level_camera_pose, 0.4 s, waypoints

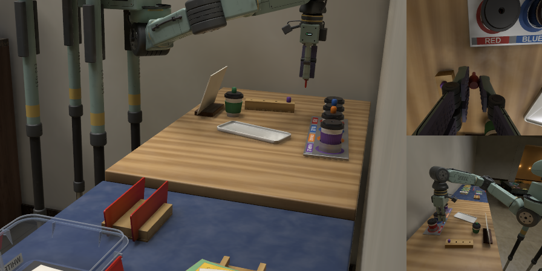R 322 301 1606, -1 100 1, -29 0 -96, 13. Base. Camera 445, 1 30 95, 100 -3 0
R580575652499600501471500404013 B500500500

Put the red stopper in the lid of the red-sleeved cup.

R598573637500600500470500405008 B500499500
